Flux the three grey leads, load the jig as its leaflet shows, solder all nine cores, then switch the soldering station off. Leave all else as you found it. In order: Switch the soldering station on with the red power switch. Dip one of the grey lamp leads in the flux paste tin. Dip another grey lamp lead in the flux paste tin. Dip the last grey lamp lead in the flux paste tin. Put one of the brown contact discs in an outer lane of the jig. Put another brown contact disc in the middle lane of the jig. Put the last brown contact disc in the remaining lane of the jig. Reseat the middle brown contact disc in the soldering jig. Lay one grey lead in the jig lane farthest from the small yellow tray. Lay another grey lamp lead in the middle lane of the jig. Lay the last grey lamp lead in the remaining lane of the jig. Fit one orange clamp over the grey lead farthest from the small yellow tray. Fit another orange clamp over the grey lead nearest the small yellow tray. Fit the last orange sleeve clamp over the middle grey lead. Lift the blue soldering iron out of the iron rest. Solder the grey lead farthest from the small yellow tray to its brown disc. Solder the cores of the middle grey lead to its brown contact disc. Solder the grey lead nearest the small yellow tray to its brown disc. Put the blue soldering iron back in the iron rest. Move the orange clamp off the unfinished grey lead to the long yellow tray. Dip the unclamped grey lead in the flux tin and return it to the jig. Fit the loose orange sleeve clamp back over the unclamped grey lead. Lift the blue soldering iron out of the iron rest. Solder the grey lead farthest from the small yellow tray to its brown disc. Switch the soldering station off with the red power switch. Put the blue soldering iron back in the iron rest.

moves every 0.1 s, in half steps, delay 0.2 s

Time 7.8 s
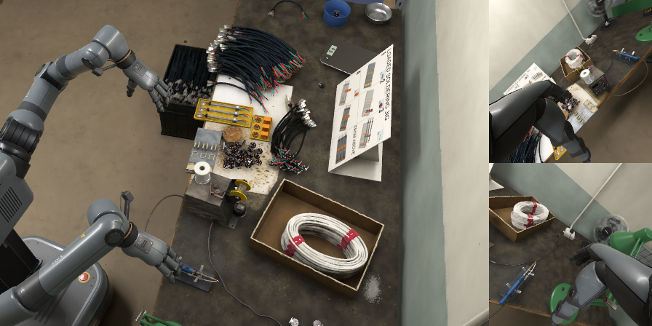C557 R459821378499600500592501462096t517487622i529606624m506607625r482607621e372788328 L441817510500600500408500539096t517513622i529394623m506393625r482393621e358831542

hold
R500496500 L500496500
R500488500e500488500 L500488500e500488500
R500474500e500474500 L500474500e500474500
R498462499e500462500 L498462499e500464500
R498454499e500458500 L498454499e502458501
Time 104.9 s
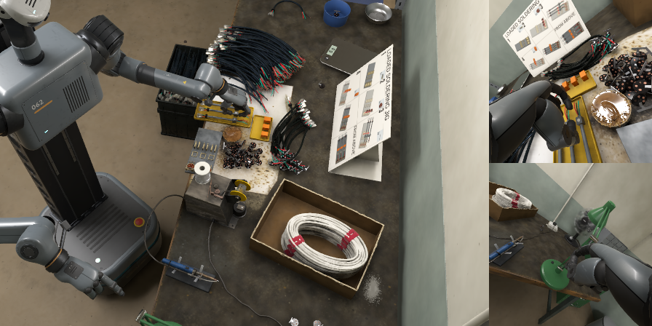C557 R420843368523597487585474454000t535577594i530610620m506540564r487537560e300810400 L513883550500600500400500497010t517472608i526436609m506456575r487460566e401839571

L500526500
L500514500
hold
hold
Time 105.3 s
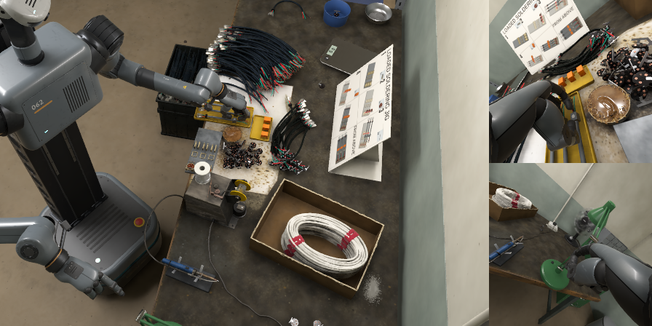C557 R420843368523597487585474454000t535577594i530610620m506540564r487537560e300810400 L513889550500600500400500496010t517472608i526436609m506456575r487460566e400840569

Lt500497500i500503500
Lt500495500i500505500
hold
Li500505500
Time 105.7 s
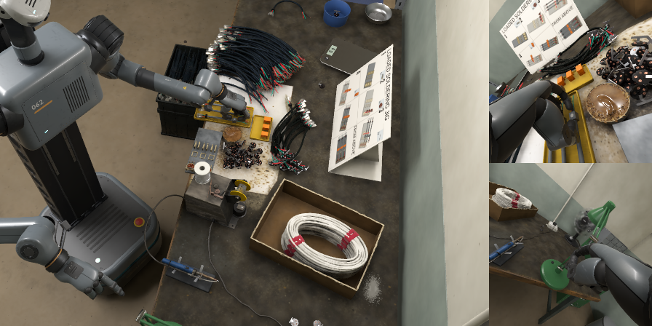C557 R420843368523597487585474454000t535577594i530610620m506540564r487537560e300810400 L513889550500600500400500496006t517470608i525438609m506456575r487460566e400840569

Li500505500
Lt500503499i500500499m500500499
Lt500500498i500502498m500500498r500500499
Lt501498498i500502498m500500497r500500497
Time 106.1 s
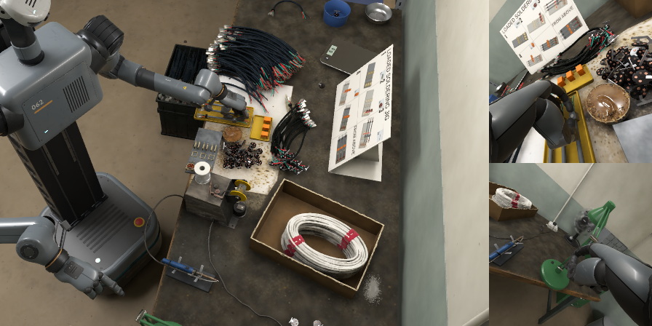C557 R420843368523597487585474454000t535577594i530610620m506540564r487537560e300810400 L513889550500600500400500496003t517469608i525442609m506456575r487460566e400840569

L500498500t501496499i500504499m500500497
L502476501502500507500i500504499m500500497r500500497
L501454498503502511500t500495499i499505498m500500497r500500497
L493444488502512513500t500493498i499506497m500500497r500500497
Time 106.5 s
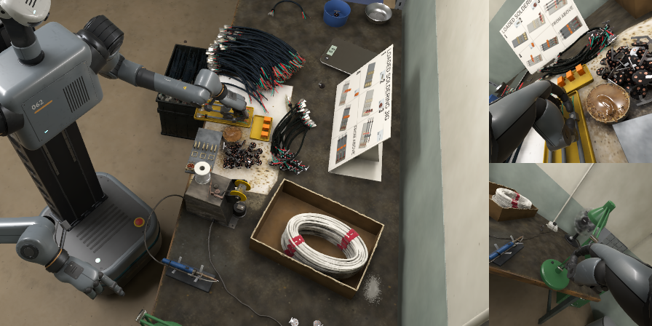C557 R420843368523597487585474454000t535577594i530610620m506540564r487537560e300810400 L513888550499600500400499496003t518469607i525442608m506456572r487460563e401839570

L484450476500526513500m500500497r500500497
L476464470500534508500t501493497m500500497r500500497
L472482468499538504500m500500497
L470494468498538501500m500500497r500499498
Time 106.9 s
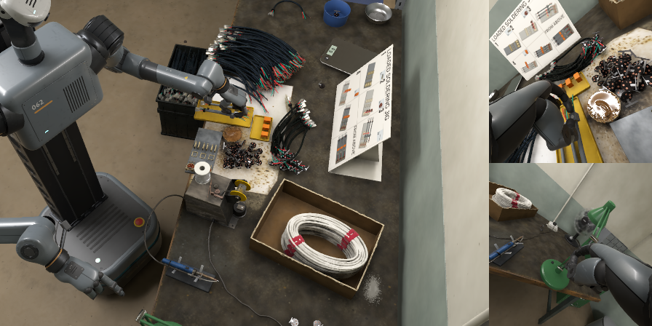C557 R420843368523597487585474454000t535577594i530610620m506540564r487537560e300810400 L509878545491600503401491512003t517469608i525443608m506456568r487460560e405836576

L473498467496538499500
L471500464496538499500m500499498r500499499
L471500466498538499500
L471500466496538499500r500499499
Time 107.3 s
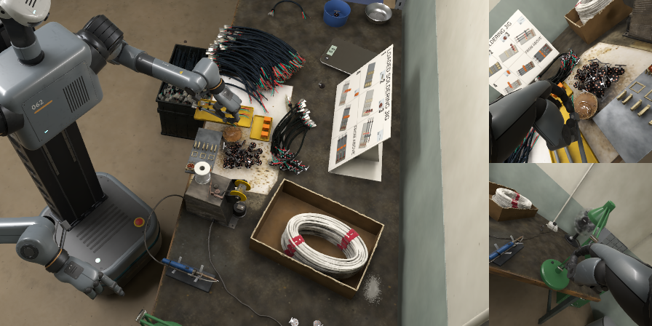C557 R420843368523597487585474454000t535577594i530610620m506540564r487537560e300810400 L503877538492600504409491540003t517469608i525443608m506456565r487459558e402832581

L471500466496540499500
L471500466496540499500
L473500467496538499500
L473498467496538499500
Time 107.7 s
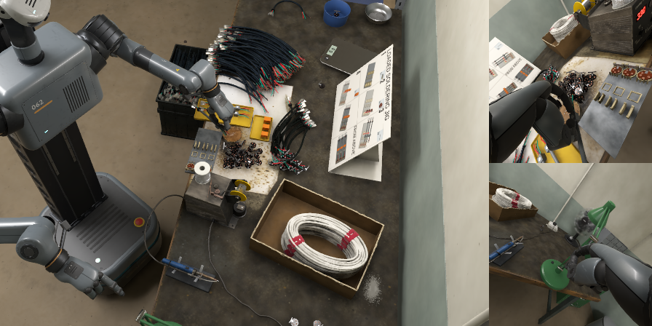C557 R420843368523597487585474454000t535577594i530610620m506540564r487537560e300810400 L496877531494600504424493565003t517469608i525443608m506455564r486458557e403827586

L471498466496538499500
L471500466496538499500e510488514
L471500466497538497500
L471500466499538498500
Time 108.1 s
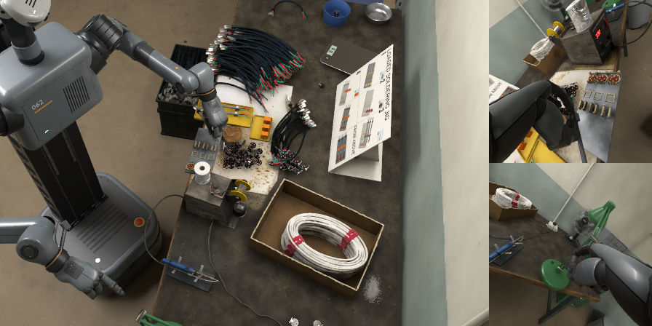C557 R420843368523597487585474454000t535577594i530610620m506540564r487537560e300811400 L490877524496600503445495584003t517469608i525443608m506455564r486458557e405824590

L471500466498538499500
L473500467496538499500
L473502467496538499500
L471508466496538499500
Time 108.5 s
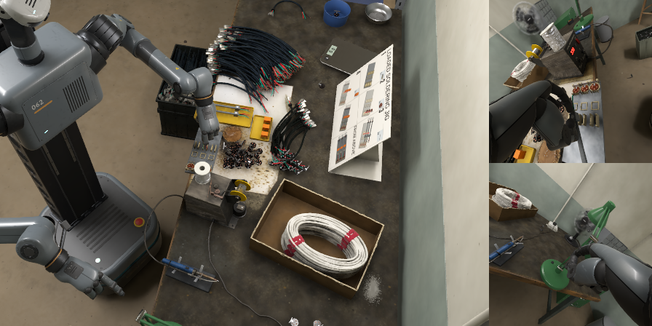C557 R420843368523597487585474454000t535577594i530610620m506540564r487537560e300811400 L484877517499600502471498596003t517469608i525443608m506455564r486458557e409821593

L473514467498536499500
L478524475498528499500
L484530483498520499500
L492520491
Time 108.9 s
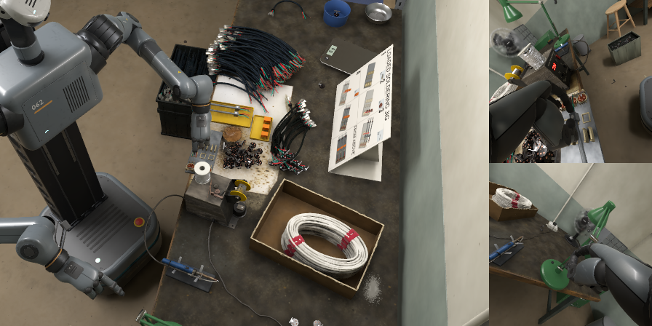C557 R420843368523597487585474454000t535577594i530610620m506540564r487537560e300811400 L478880510500600501497499600003t517469608i525443608m506455564r486458557e415820593

hold
L500500500500500500500
hold
hold
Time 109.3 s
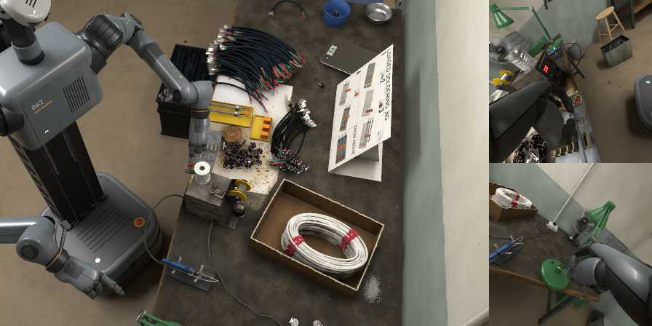C557 R420843368523597487585474454000t535577594i530610620m506540564r487537560e300811400 L477883509500600500501500600003t517469608i525443608m506455564r486458557e416821593

L498508501502500494500
L495514503502500488500
L496516501501500490500
L498518499
L500518500
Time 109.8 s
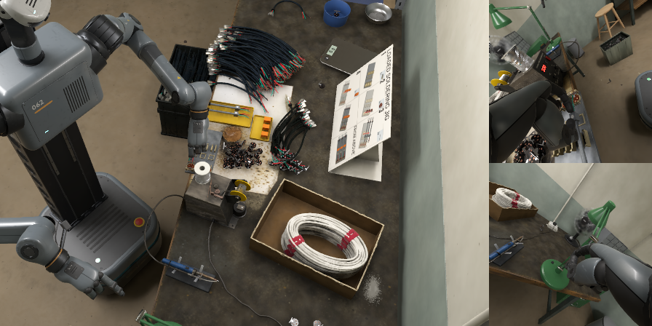C557 R420843368523597487585474454000t535577594i530610620m506540564r487537560e300811400 L477885509505600501501499600003t517469608i525443608m506455564r486458557e414821593

L500514500
hold
hold
hold
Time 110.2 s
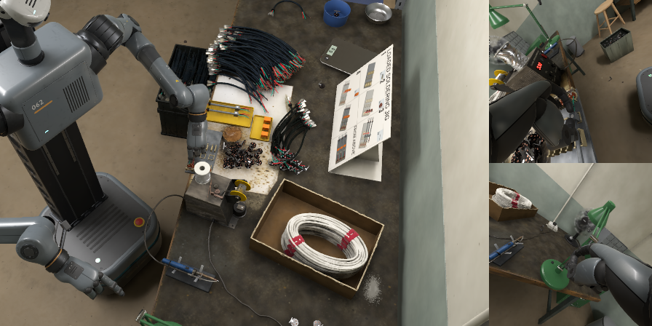C557 R420843368523597487585474454000t535577594i530610620m506540564r487537560e300810400 L477888509506600501501499600003t517468607i525442609m506455564r486458557e414822592

Lt501497499i500503499
Lt501500500i500500501
Lt500501500i500499500
Lt500502500i500498500
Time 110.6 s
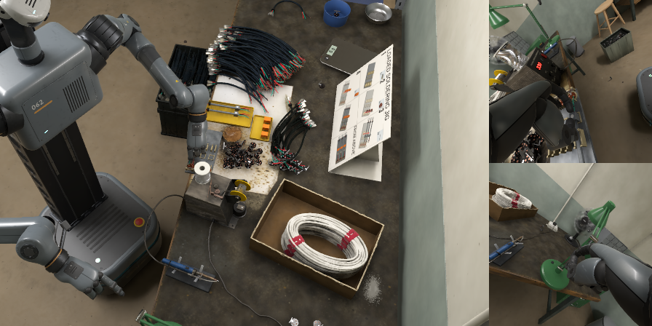C557 R420843368523597487585474454000t535577594i530610620m506540564r487537560e300811400 L477888509506600501501499600003t517468607i525442609m506455564r486458557e414822592

Lt500503500i500497500
Lt500505500i501494500m500501502r500501502
Lt500502500m500501505r500501505
Lm500501507r500501505
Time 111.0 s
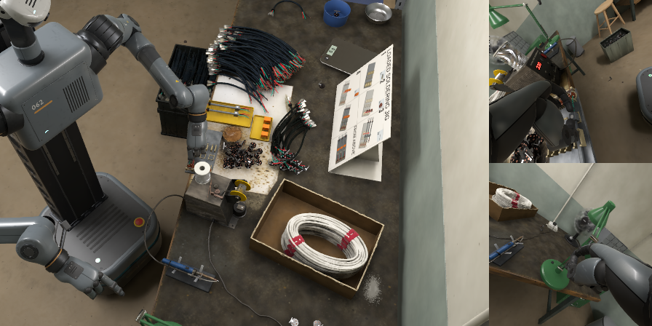C557 R420843368523597487585474454000t535577594i530610620m506540564r487537560e300811400 L477888509506600501501499600007t517471607i525440609m506455564r486458557e414822592

L502490501m500501507r500501506
L503472503500498500500m500500506r500501505
L509464513500488500500e486496504
L517472526500476500500r500500502e470498501
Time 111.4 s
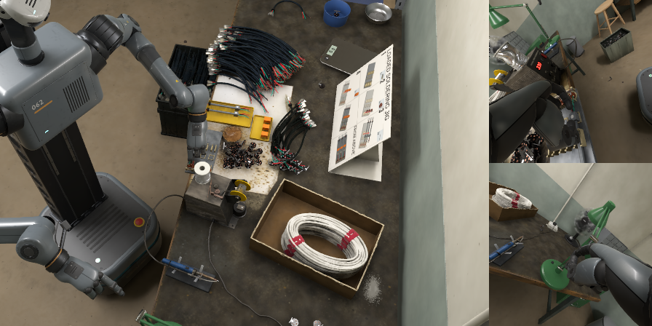C557 R420843368523597487585474454000t535577594i530610620m506540564r487537560e300811400 L477886509506600501501499600009t517472607i526435609m506457572r487459563e414821593

L527482535499466502500
L529492540499464502500r500500501
L529498540498462501500
L529500540498462499500
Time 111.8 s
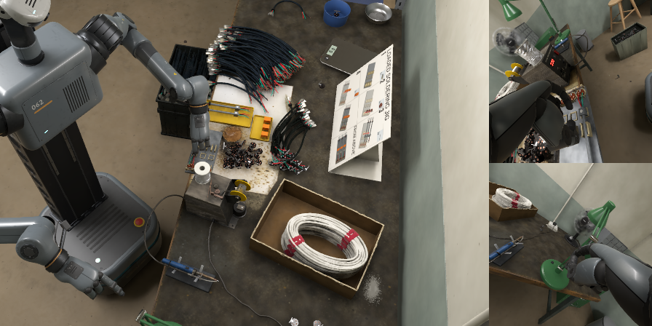C557 R420843368523597487585474454000t535577594i530610620m506540564r487537560e300810400 L480881514506600502485499599009t517472607i526435609m506456574r487460566e409821593

L529500540500462500500
L529500540500464500500
L528500538500464500500
L529500540500462500500
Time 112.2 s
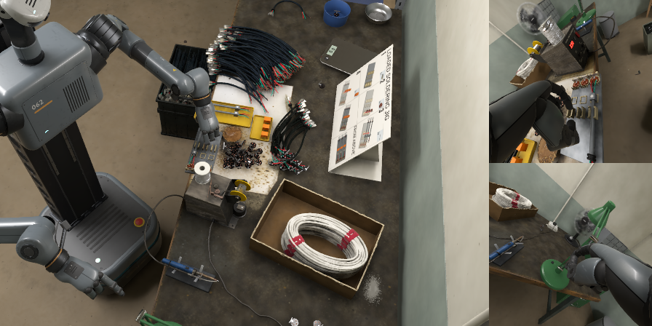C557 R420843368523597487585474454000t535577594i530610620m506540564r487537560e300810400 L488881523504600502455500589009t517472607i526435609m506456575r487460567e401823590

L529500540499462502500
L530500538498464501500
L528500538498464499500
L529502540500462500500
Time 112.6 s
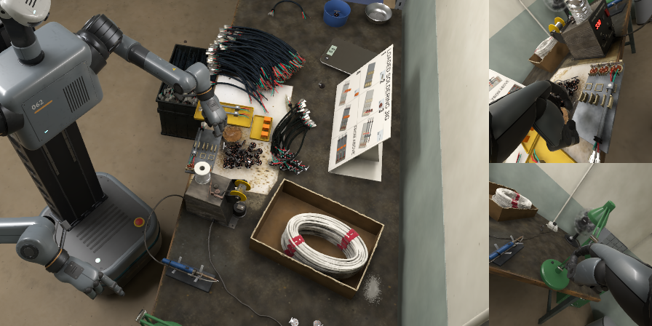C557 R420843368523597487585474454000t535577594i530610620m506540564r487537560e300810400 L494881532503600502433500574009t517472607i526435609m506456575r487460567e397826586

L530502538500462500500
L528500538500464500500
L528500538500464500500
L529500540499462502500
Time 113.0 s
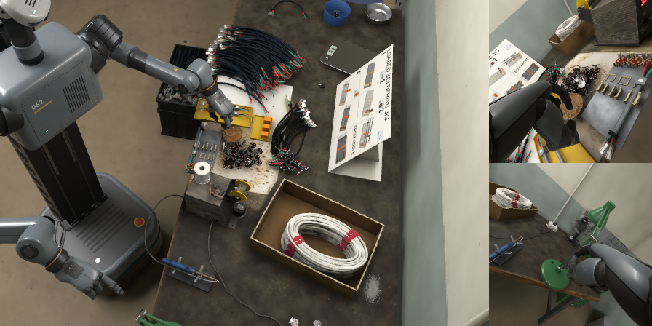C557 R420843368523597487585474454000t535577594i530610620m506540564r487537560e300810400 L501881540502600501415501552009t517472607i526435609m506456575r487460567e395831580

L529500540499462502500
L528500538500464500500
L528502538500464500500
L528504538500464500500
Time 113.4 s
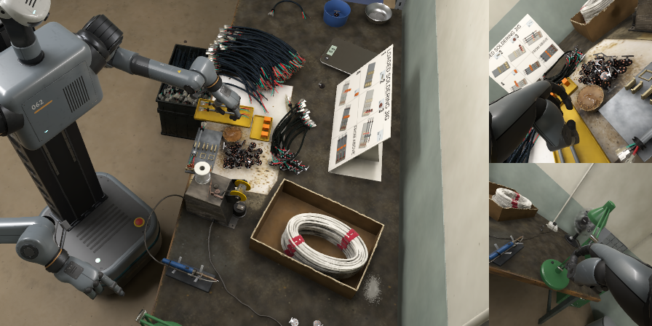C557 R420843368523597487585474454000t535577594i530610620m506540564r487537560e300810400 L507881549501600500404500527009t517472607i526435609m506456575r487460567e397836574

L526506533500468500500
L519508527500474500500
L512508516500484500500
L506504506
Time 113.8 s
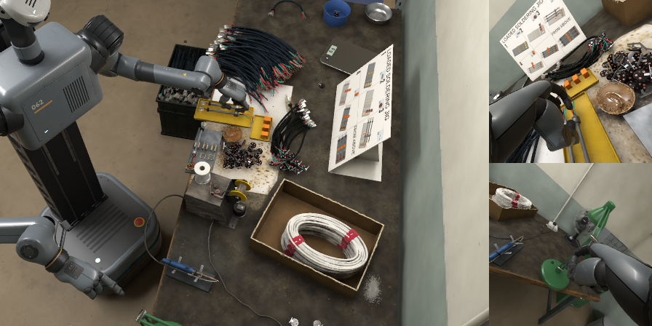C557 R420843368523597487585474454000t535577594i530610620m506540564r487537560e300810400 L513882556500600500400500502009t517472607i526435609m506456575r487460567e400840569

hold
hold
hold
hold
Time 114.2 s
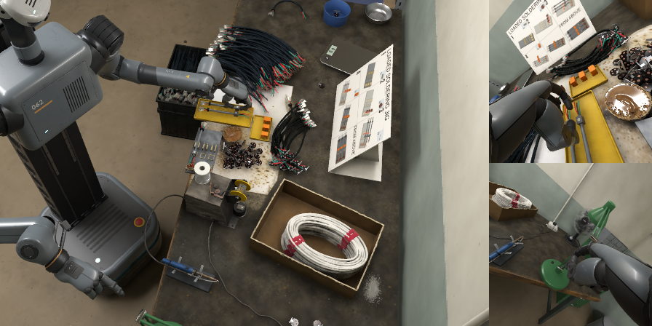C557 R420843368523597487585474454000t535577594i530610620m506540564r487537560e300810400 L514883557500600500400500498009t517472607i526435609m506456575r487460567e401840568

L502518501
L501534502
L502536501
L502526501e501500502
L500514500e502498507
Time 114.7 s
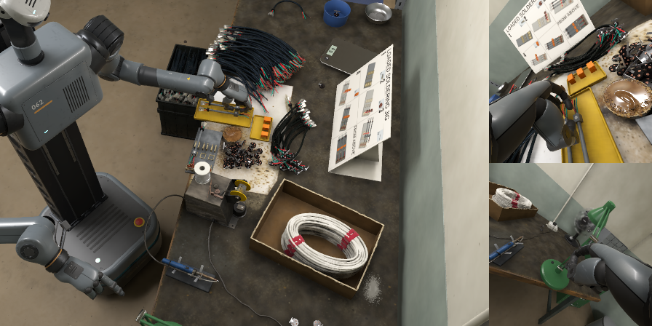C557 R420843368523597487585474454000t535577594i530610620m506540564r487537560e300810400 L515888558500600500400500498009t517472607i526435609m506456575r487460567e401841567

hold
hold
Lt500496501i499505500
hold
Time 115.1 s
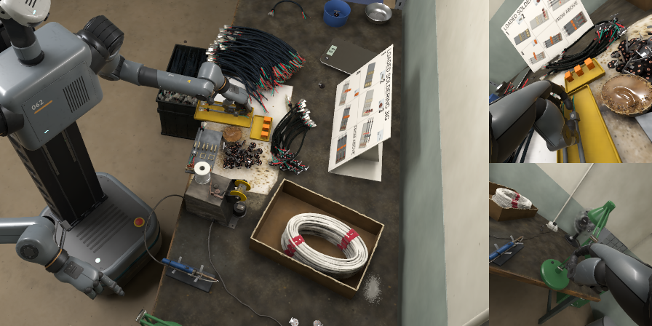C557 R420843368523597487585474454000t535577594i530610620m506540564r487537560e300811400 L515890558500600500400500498009t517472607i526435609m506456575r487460567e401841568

Li499505500
Li499505500
Lt500498500i499505500
Lt500502499i500501499
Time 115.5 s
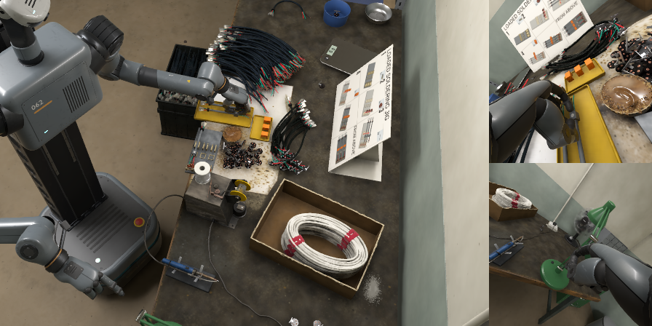C557 R420843368523597487585474454000t535577594i530610620m506540564r487537560e300811400 L514889558500600500400500498003t517469608i525442610m506456575r487460567e401841568

Lt501500499i500502498r500500499
Lt501498498i500503497m500500497r500500497
L500488500501500504500
L502466499501500509500t500496499i500504499m500500497r500500497
L500446492503506511500m500500497r500500497
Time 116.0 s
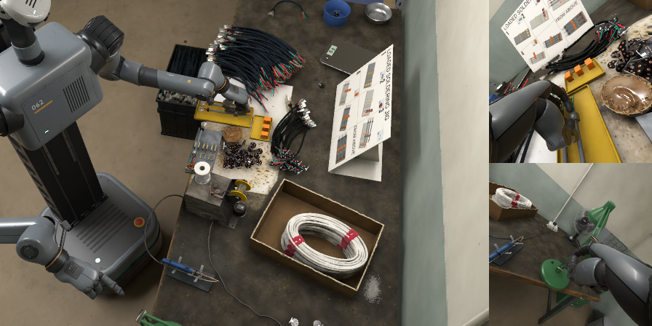C557 R420843368523597487585474454000t535577594i530610620m506540564r487537560e300811400 L514890558500600500400500498004t517470607i525442608m506456573r487460565e402840568

L492442479502520513500t500495499m500500497
L483454466501530511500t501494498i500505498m500500497r500500497
L479474460500536506500t501493498i500506497m500500497
L477490459499538504500
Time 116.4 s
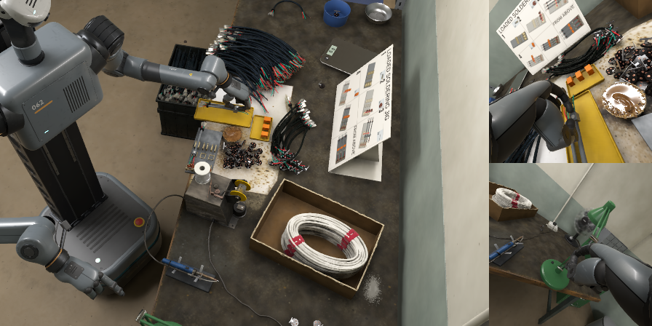C557 R420843368523597487585474454000t535577594i530610620m506540564r487537560e300811400 L513879555492600502401492507003t517469608i525443609m506456569r487460561e406838573

L475496459496538501500t501493497i500507497m500500497r500499498
L475498457496538499500
L475500457497538497500
L477500459496538499500m500499498r500499498
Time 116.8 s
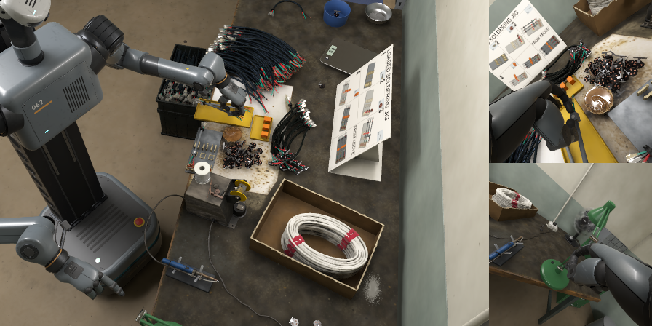C557 R420843368523597487585474454000t535577594i530610620m506540564r487537560e300811400 L508877546491599504407490534003t517469608i525443609m506456566r487459559e404835578

L475500459496538499500
L475500459496538499500
L475500459496538499500
L475498457496538499500
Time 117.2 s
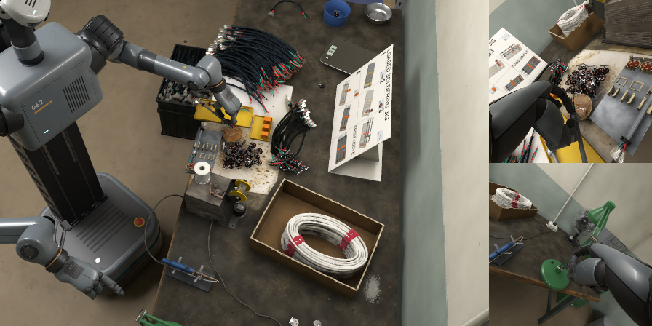C557 R420843368523597487585474454000t535577594i530610620m506540564r487537560e300811400 L502877537493600504420492559003t517469608i525443610m506455564r487458557e404832582

L477500459496538499500
L477500459496538499500
L475500457496538499500
L475498457497538497500
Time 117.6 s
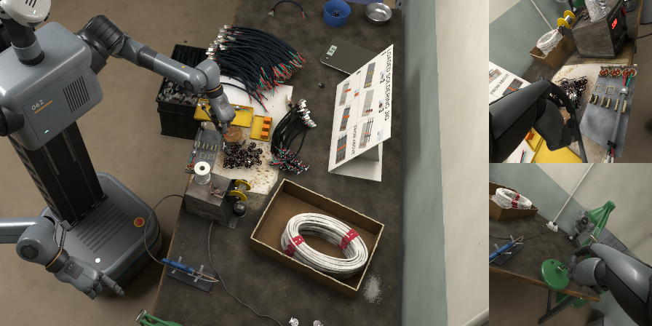C557 R420843368523597487585474454000t535577594i530610620m506540564r487537560e300811400 L497877528495600504440494580003t517469608i525443610m506455563r487458557e407829586

L475500457497538497500
L477500459496538499500
L477500459496538499500
L477504459498538499500
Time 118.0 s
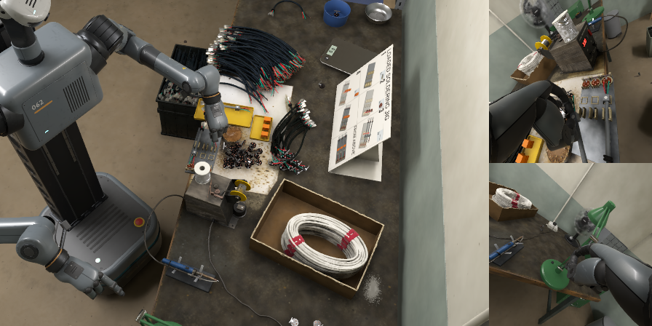C557 R420843368523597487585474454000t535577594i530610620m506540564r487537560e300811400 L492877519498600502465497594003t517469608i525443610m506455563r487458557e412827588

L475510459498538499500e529504494
L479520464496534499500
L485528473498524499500
L490526484498514499500
